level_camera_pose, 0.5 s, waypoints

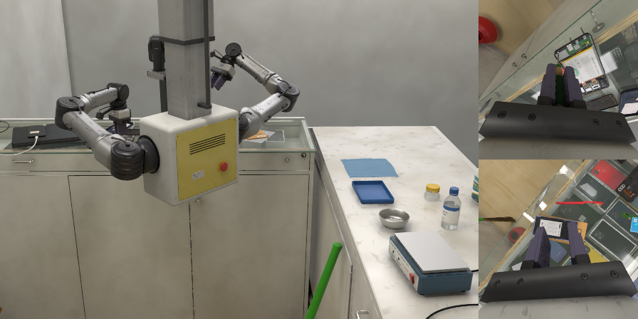R -113 624 2488, -51 71 -49, -74 -8 67, 28. L -504 783 2324, 0 100 0, -65 0 76, 11. Base. Camera 866, 0 36 93, 100 1 0
R472656872449571451426492567028 L374696831500600500435500576011 B500500500

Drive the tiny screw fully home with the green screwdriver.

L374696831500600500427500568000
